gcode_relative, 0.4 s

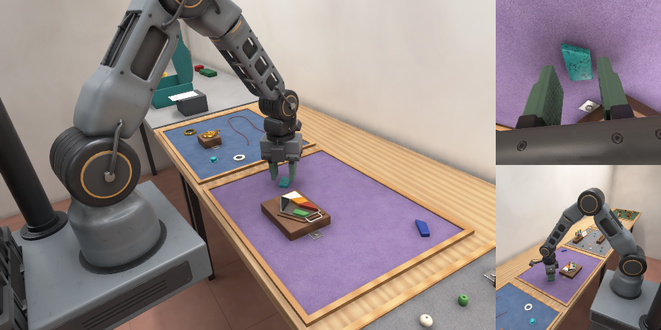R 476 49 34, 0 -1 -100, 63 -78 0, 36. Base. Camera 21 -557 477, 44 76 -47, 83 -55 -11

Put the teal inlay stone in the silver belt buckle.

G91 G1 X0.7 Y-1.4 Z-11.1 A0.7 B-0.2 C-0.4 S36.3
